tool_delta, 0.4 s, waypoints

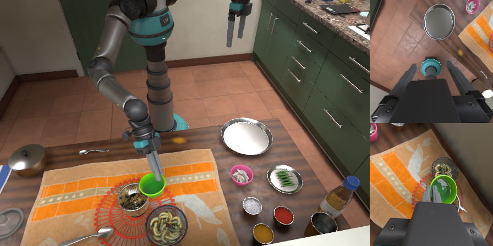R -90 679 463, 28 83 -49, -56 -27 -78, 4. L 186 416 900, 0 100 0, -58 0 -82, 80. Camera 815, -1 69 72, 100 1 0

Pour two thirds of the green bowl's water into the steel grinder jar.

R489522500502507504501 L500500500
